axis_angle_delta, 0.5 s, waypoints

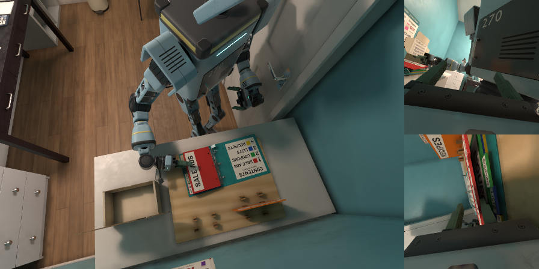R 274 -396 880, 69 69 -22, -11 -20 -97, 38. L 170 34 920, -41 -77 50, -84 53 13, 110. Base. Camera 445 -497 1795, -25 27 -93, 70 72 2

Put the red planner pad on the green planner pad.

right position: -2.3 -3.9 0.6; rotation: -0.53 0.84 -0.02 2.2; gripper: 3.8
left position: 0.0 0.0 0.0
base: 0.0 0.0 0.0
